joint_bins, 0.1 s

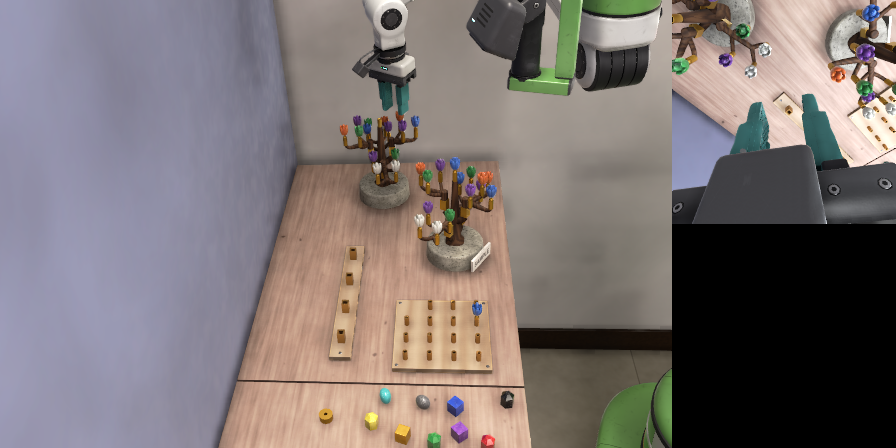R joints 59 110 -106 101 -75 74 -38, 778 -92 351, -1 -6 -100, -96 28 -1, 33. Torso joints 533. Base. Camera 246 1300 1149, 37 -71 -60, -92 -39 -10

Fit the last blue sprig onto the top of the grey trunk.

127 122 136 141 119 134 132 89 129 128 128 128
